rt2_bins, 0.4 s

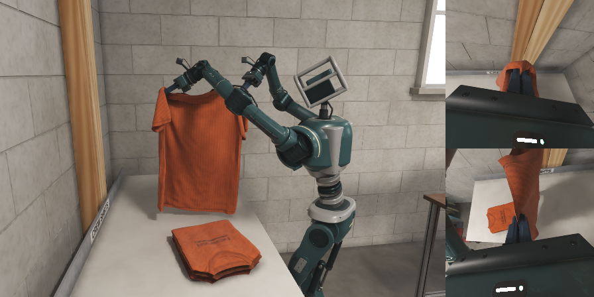R 373 166 1436, 35 58 -73, 85 -53 -2, 3. L 620 402 1442, 74 46 -49, 53 -85 1, 3. Base. Camera -457 1403 1527, 58 -78 -23, -80 -60 0

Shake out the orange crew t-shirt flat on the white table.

0 126 131 102 117 134 123 254 127 132 99 124 136 122 254 128 128 128
